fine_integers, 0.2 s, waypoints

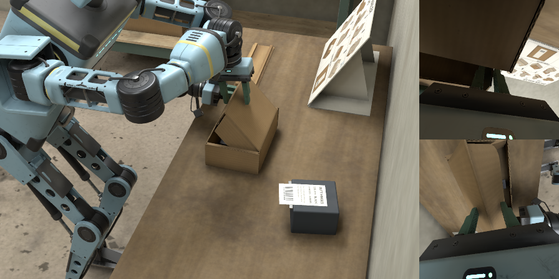R 553 -17 157, 16 7 -98, -99 1 -16, 50. L 555 87 105, 99 7 -8, -7 100 -5, 20. Base. Camera 915 -1448 1119, -24 77 -60, 96 29 0
55251,-1657,15653,-21010,21122,-1010,4983,55495,8674,10473,-1021,16495,123,1983,0,0,0

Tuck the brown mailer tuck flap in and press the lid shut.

54895,-1581,14667,-20687,20752,-1617,4820,50898,10352,11630,-1020,19859,329,33,5,38,-3
